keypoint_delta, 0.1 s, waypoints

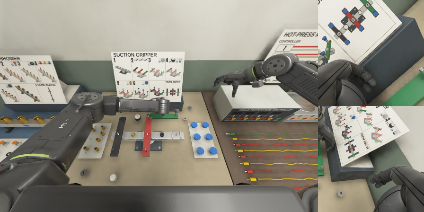R 322 366 387, 0 100 0, -64 -1 77, 81, tips 13 -11 103, 20 89 104, 5 90 105, -9 34 56, -18 33 50. L 29 572 405, 0 100 1, 0 1 -100, 41, tips 12 -11 104, 20 -67 105, 6 -63 105, -9 -34 55, -18 -33 50. Base. Head 0 52. Camera 649, 0 79 62, 100 0 0

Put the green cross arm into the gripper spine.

R499502502503499501501501499t500500500m499500500r500499500l500500502 L499508506498499491498501501t500501500i500500500m499492500r500500499l500500500 B500500500 E501499
